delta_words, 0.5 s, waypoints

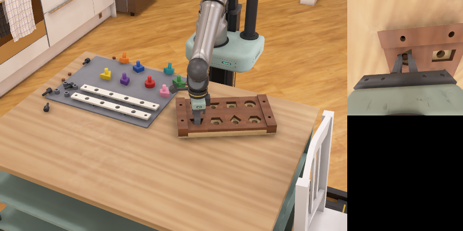R 72 1058 1368, 0 100 1, -5 -1 100, 15. Camera 1098, -1 60 80, 100 1 0

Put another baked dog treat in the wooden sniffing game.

R up 9
